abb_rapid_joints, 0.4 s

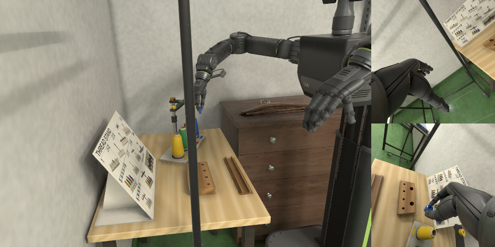R joints 104 54 -110 106 94 -42 1, 534 -159 270, 1 0 -100, 65 76 0, 6, tips 13 25 105, 13 51 106, 5 38 56, -8 35 50, -18 34 45. L joints 51 118 -40 126 101 -56 20, 370 422 397, 0 0 -100, -100 0 0, 81, tips 13 10 103, 18 -89 104, 3 -90 105, -11 -90 102, -24 -88 86. Torso joints 759. Base. Camera 725 894 605, -11 -93 -35, -99 14 -6
T_ROB_R: MoveAbsJ [103.8,53.8,-110.2,105.6,94.4,-42.0,1.2], vmax, fine, tool0;
T_ROB_R: g_MoveTo 6.3;
T_ROB_R: Set_thumb [12.7,25.2,104.9];
T_ROB_R: Set_index [12.9,50.8,105.7];
T_ROB_R: Set_middle [5.3,37.6,55.7];
T_ROB_R: Set_ring [-7.9,34.9,49.9];
T_ROB_R: Set_little [-17.6,33.7,45.5];
T_ROB_L: MoveAbsJ [51.4,118.1,-40.1,126.4,100.9,-55.9,19.6], vmax, fine, tool0;
T_ROB_L: g_MoveTo 80.6;
T_ROB_L: Set_thumb [12.6,10.3,103.3];
T_ROB_L: Set_index [17.7,-89.0,104.3];
T_ROB_L: Set_middle [3.3,-89.5,105.3];
T_ROB_L: Set_ring [-10.6,-90.1,102.1];
T_ROB_L: Set_little [-23.7,-87.9,85.8];
Set_torso [759.5];
Set_base [0.0,0.0,0.0];

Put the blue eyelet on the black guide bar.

T_ROB_R: MoveAbsJ [104.3,69.4,-107.7,103.2,107.3,-49.5,-22.9], vmax, fine, tool0;
T_ROB_R: g_MoveTo 0.0;
T_ROB_R: Set_thumb [13.5,33.4,103.0];
T_ROB_R: Set_index [14.0,43.0,103.3];
T_ROB_R: Set_middle [5.3,37.5,55.6];
T_ROB_R: Set_ring [-8.0,35.0,49.7];
T_ROB_R: Set_little [-17.3,33.7,45.5];
T_ROB_L: MoveAbsJ [52.0,117.7,-40.3,126.4,100.5,-56.5,19.8], vmax, fine, tool0;
Set_base [-0.1,0.1,0.0];
